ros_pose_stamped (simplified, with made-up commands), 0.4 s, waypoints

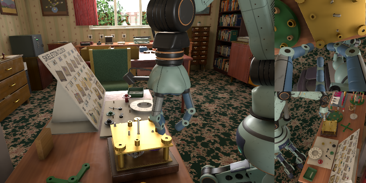R 273 400 127, 0 0 -100, -32 -95 0, 35, tips 0 -25 146, 23 13 146, -22 13 146. Base. Camera 200 816 360, 32 -89 -33, -94 -33 -2
pose: {position: {x: 0.2728, y: 0.4004, z: 0.1273}, orientation: {x: -0.987, y: 0.161, z: 0.002, w: 0.000}}
gripper: {position: 0.0355}
thumb: {thumb_x: 0.0000, thumb_y: -0.0253, thumb_z: 0.1463}
index: {index_x: 0.0225, index_y: 0.0131, index_z: 0.1461}
middle: {middle_x: -0.0223, middle_y: 0.0131, middle_z: 0.1462}
base: {forward: 0.0000, left: 0.0000, turn_left: 0.000}

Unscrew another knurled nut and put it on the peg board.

pose: {position: {x: 0.2736, y: 0.4002, z: 0.0933}, orientation: {x: -0.987, y: 0.161, z: 0.002, w: 0.000}}
gripper: {position: 0.0357}
thumb: {thumb_x: 0.0000, thumb_y: -0.0254, thumb_z: 0.1463}
index: {index_x: 0.0226, index_y: 0.0132, index_z: 0.1460}
middle: {middle_x: -0.0224, middle_y: 0.0132, middle_z: 0.1461}
